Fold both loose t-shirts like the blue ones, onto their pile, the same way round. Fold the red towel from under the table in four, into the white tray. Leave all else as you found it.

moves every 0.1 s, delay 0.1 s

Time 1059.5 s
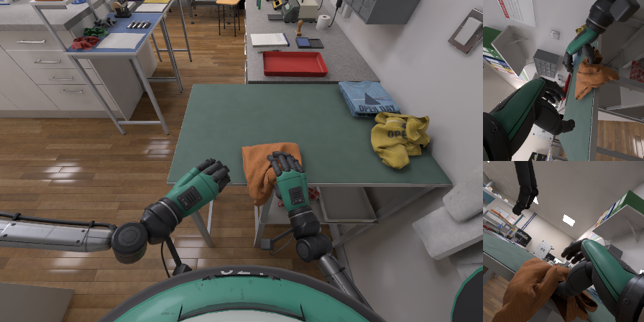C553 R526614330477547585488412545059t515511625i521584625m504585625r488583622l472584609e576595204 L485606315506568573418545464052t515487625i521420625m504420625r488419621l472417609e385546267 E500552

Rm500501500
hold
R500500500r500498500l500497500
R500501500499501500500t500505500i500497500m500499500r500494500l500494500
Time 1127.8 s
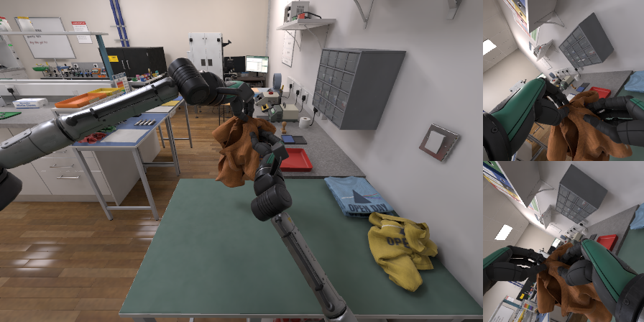C531 R512553375443483581582500558000t517545622i521559626m505557625r488553622l473555609e559604261 L506542383525586544457550425003t515458622i521441625m504439625r487442622l471440610e417534295 E500530

Lt500516501i500489500m500492500r500491499l501490499
Lt500506500r500494500
Lt500501500r500496500
hold
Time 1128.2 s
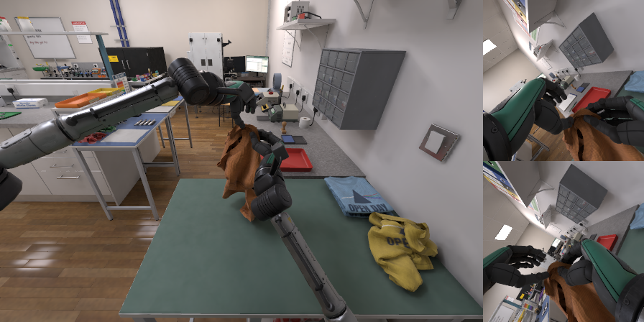C531 R512553375443483581582500558000t517545622i521559626m505557625r488552622l473555609e559604261 L506542383525586544457550425041t515481624i521426625m504425625r488427621l472424609e417534295 E500530

Lt500499500
L500499499
L498496498
L495492496t500502500i500498500m500498500r500497500l500497500
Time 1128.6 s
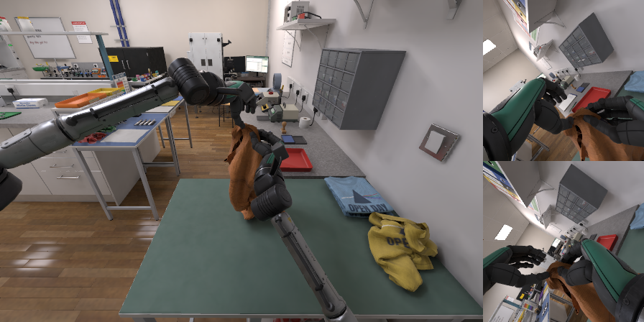C531 R512553375443483581582500558000t517545622i521559626m505557625r488552622l473555609e559604261 L506542383525586544457550425040t515481624i521425625m504425625r488425621l472423609e417534295 E500530

L489487494502503499500
L484483492503507499500r500498500
L481482491503508498500
L481481491503508497500e480496487
